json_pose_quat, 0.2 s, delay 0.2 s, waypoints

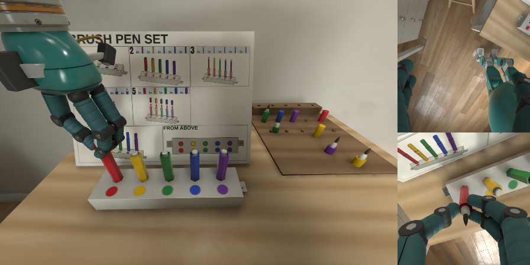R 412 39 126, 0 0 -100, -65 -76 0, 9, tips 0 -14 145, 12 12 146, -12 12 147. L 313 358 418, 0 -1 -100, 1 -100 1, 126, tips 0 75 145, 12 -74 147, -12 -74 147. Base. Head -24 37. Camera 188 -36 277, 73 -33 -60, -41 -91 0
{"right": {"position": [0.412, 0.039, 0.126], "rotation": [0.002, 0.937, -0.348, -0.002], "gripper": 0.009, "thumb": [0.000, -0.014, 0.145], "index": [0.012, 0.012, 0.146], "middle": [-0.012, 0.012, 0.147]}, "left": {"position": [0.313, 0.358, 0.418], "rotation": [0.003, 1.000, 0.003, 0.001], "gripper": 0.126, "thumb": [0.000, 0.075, 0.145], "index": [0.012, -0.074, 0.147], "middle": [-0.012, -0.074, 0.147]}, "base": [0.000, 0.000, 0.000], "head": [-0.420, 0.640]}

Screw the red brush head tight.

{"right": {"position": [0.413, 0.037, 0.125], "rotation": [0.001, 0.701, -0.713, -0.002], "gripper": 0.000, "thumb": [0.000, -0.001, 0.139], "index": [0.012, 0.002, 0.142], "middle": [-0.012, 0.000, 0.142]}, "left": {"position": [0.313, 0.357, 0.418], "rotation": [0.000, 1.000, 0.000, 0.000]}, "head": [-0.415, 0.638]}
